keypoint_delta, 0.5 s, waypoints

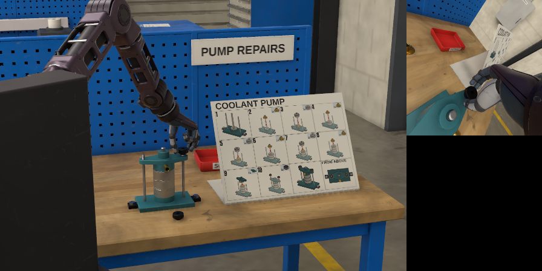R -58 551 1660, 0 100 0, 83 0 56, 32, tips 13 17 104, 20 62 105, 5 61 105, -8 34 54, -18 33 49. Base. Camera 712, 0 30 96, 100 0 0

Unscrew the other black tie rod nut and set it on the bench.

R500500499514500539487500462t500504500i499496500m500496499r500500502l500500501 B500500500
